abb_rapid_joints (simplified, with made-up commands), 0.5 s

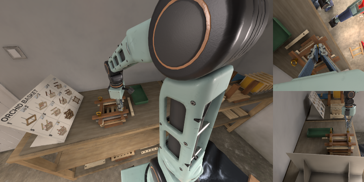R joints -6 8 15 115 -2 57 -49, 400 132 169, 0 0 -100, -95 32 0, 5. Torso joints 303. Base. Camera 3 116 630, 75 -17 -64, -22 -98 0
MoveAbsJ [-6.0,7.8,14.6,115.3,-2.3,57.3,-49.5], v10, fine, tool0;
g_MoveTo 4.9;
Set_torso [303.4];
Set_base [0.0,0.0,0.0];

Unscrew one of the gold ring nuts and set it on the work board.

MoveAbsJ [-0.5,7.8,20.3,115.4,-2.7,57.3,-116.4], v50, fine, tool0;
g_MoveTo 0.3;
